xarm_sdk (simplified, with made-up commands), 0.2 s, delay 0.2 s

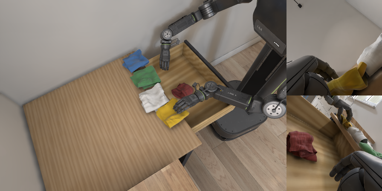R 513 -272 760, 12 21 -97, 46 86 24, 29, tips 13 19 105, 18 60 106, 3 60 105, -10 61 102, -23 62 92. L 612 58 846, 76 9 -64, -64 -8 -76, 32, tips 13 -17 104, 18 -62 106, 4 -61 105, -11 -62 102, -23 -75 91. Base. Camera 873 429 1802, -11 -48 -87, -92 38 -9
right.set_servo_cartesian([512.6, -272.2, 760.2, 165.9, 0.0, 151.9])
right.set_gripper_position(308)
right.move_thumb(12.8, 18.6, 104.9)
right.move_index(17.6, 60.3, 105.7)
right.move_middle(3.2, 60.4, 105.2)
right.move_ring(-10.4, 60.9, 102.1)
right.move_little(-23.4, 62.2, 92.1)
left.set_servo_cartesian([612.2, 57.6, 845.8, -130.1, -0.3, -82.9])
left.set_gripper_position(338)
left.move_thumb(12.9, -16.6, 104.4)
left.move_index(18.0, -61.9, 105.6)
left.move_middle(3.7, -60.7, 105.3)
left.move_ring(-10.8, -61.5, 102.4)
left.move_little(-23.4, -74.8, 91.3)
base.move(0.0, 0.0, 0.0)

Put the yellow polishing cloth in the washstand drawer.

right.set_servo_cartesian([512.5, -272.1, 760.3, 165.9, 0.0, 151.9])
right.set_gripper_position(306)
right.move_thumb(12.9, 18.6, 104.9)
right.move_index(17.5, 60.1, 105.7)
right.move_little(-23.4, 62.1, 92.1)
left.set_servo_cartesian([612.1, 57.7, 845.8, -130.1, -0.3, -82.9])
left.set_gripper_position(200)
left.move_thumb(12.9, -21.7, 104.4)
left.move_index(18.0, -52.2, 105.6)
left.move_middle(3.7, -52.7, 105.3)
left.move_ring(-10.8, -51.9, 102.4)
left.move_little(-23.3, -75.0, 91.3)
